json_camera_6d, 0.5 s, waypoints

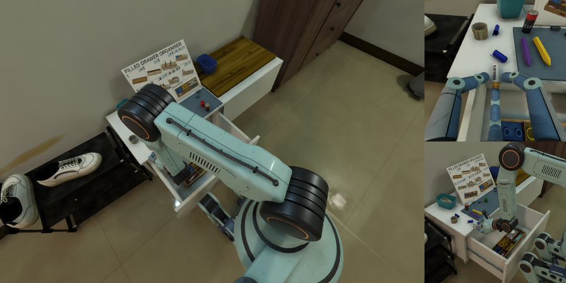R -283 61 857, -60 -27 76, 80 -18 57, 26, tips 0 -21 147, 18 10 146, -18 10 146. Base. Camera 1048, 0 -47 -89
{"arm": {"position": [-0.283, 0.061, 0.857], "rotation": [0.014, -0.946, -0.325, 0.803, -0.183, 0.567], "gripper": 0.026, "thumb": [0.000, -0.021, 0.147], "index": [0.018, 0.010, 0.146], "middle": [-0.018, 0.010, 0.146]}, "base": [0.000, 0.000, 0.000]}

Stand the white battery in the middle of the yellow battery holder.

{"arm": {"position": [-0.284, 0.061, 0.859], "rotation": [0.014, -0.946, -0.324, 0.803, -0.183, 0.568], "gripper": 0.000, "thumb": [0.000, -0.012, 0.147], "index": [0.011, 0.006, 0.147], "middle": [-0.011, 0.006, 0.147]}, "base": [0.000, 0.000, 0.000]}
